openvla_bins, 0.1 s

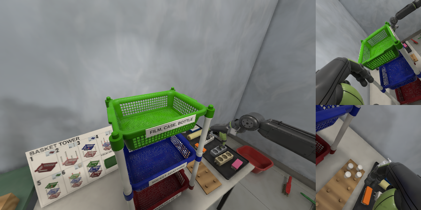R 314 205 587, 0 90 44, -52 -38 76, 57, tips 15 11 124, 24 83 125, 6 83 125, -10 40 66, -22 39 60. L -361 15 168, 24 78 58, -76 52 -38, 41, tips 15 -19 125, 23 -74 126, 6 -75 125, -10 -40 66, -21 -39 59. Base. Head -6 26. Camera 724, 0 -90 -44

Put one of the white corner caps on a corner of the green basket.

128 128 128 128 128 128 152 128 128 128 128 128 128 128 128 128 128 128 128 128 128 128 128 128 128 128 128 128 109 140 121 127 129 120 128 129 123 129 128 128 131 128 128 128 128 128 128 128 128
